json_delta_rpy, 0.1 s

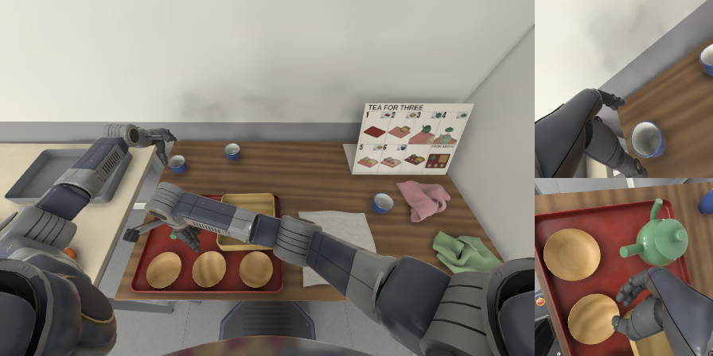R 297 224 101, -44 -34 -83, 65 51 -56, 21, tips 15 29 124, 23 65 125, 7 65 125, -10 40 66, -21 39 59. L 662 393 143, 8 0 -100, -100 1 -8, 96, tips 15 12 123, 24 -105 125, 6 -106 125, -10 -40 66, -21 -39 60. Base. Head 0 54. Camera 107 3 732, 58 0 -82, 0 -100 0

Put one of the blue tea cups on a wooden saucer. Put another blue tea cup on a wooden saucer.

{"right": {"position": {"x": -0.1, "y": -3.9, "z": 3.9}, "grip": 0.27, "thumb": {"thumb_x": 0.0, "thumb_y": -3.5, "thumb_z": -0.2}, "index": {"index_x": 0.0, "index_y": 2.0, "index_z": 0.0}, "middle": {"middle_x": 0.5, "middle_y": 2.3, "middle_z": -0.1}}}
